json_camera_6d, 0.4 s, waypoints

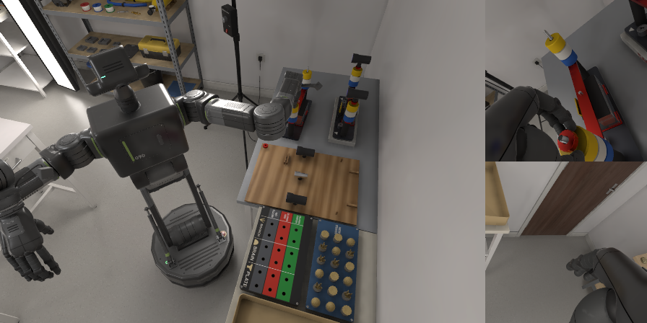R -473 221 714, 5 62 79, 46 69 -56, 96, tips 15 -12 123, 21 106 124, 4 106 125, -13 107 122, -28 104 102. L 240 -273 1334, 4 62 79, -21 78 -59, 25, tips 18 -26 124, 24 -65 125, 7 -67 125, -9 -41 58, -22 -40 53. Base. Camera 1126, -5 -61 -79
{"right": {"position": [-0.473, 0.221, 0.714], "rotation": [0.886, -0.388, 0.252, 0.461, 0.686, -0.564], "gripper": 0.096, "thumb": [0.015, -0.012, 0.123], "index": [0.021, 0.106, 0.124], "middle": [0.004, 0.106, 0.125], "ring": [-0.013, 0.107, 0.122], "little": [-0.028, 0.104, 0.102]}, "left": {"position": [0.240, -0.273, 1.334], "rotation": [0.976, 0.142, -0.165, -0.213, 0.775, -0.594], "gripper": 0.025, "thumb": [0.018, -0.026, 0.124], "index": [0.024, -0.065, 0.125], "middle": [0.007, -0.067, 0.125], "ring": [-0.009, -0.041, 0.058], "little": [-0.022, -0.040, 0.053]}, "base": [0.000, 0.000, 0.000]}

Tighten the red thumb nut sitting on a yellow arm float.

{"right": {"position": [-0.473, 0.221, 0.714], "rotation": [0.886, -0.389, 0.252, 0.461, 0.686, -0.563], "gripper": 0.096, "thumb": [0.015, -0.012, 0.123], "index": [0.021, 0.106, 0.124], "middle": [0.004, 0.106, 0.125], "ring": [-0.013, 0.107, 0.122], "little": [-0.028, 0.104, 0.102]}, "left": {"position": [0.242, -0.272, 1.335], "rotation": [0.951, 0.216, -0.222, -0.307, 0.760, -0.574], "gripper": 0.005, "thumb": [0.016, -0.036, 0.123], "index": [0.024, -0.061, 0.124], "middle": [0.006, -0.064, 0.125], "ring": [-0.010, -0.041, 0.065], "little": [-0.021, -0.039, 0.059]}, "base": [0.000, 0.000, 0.000]}
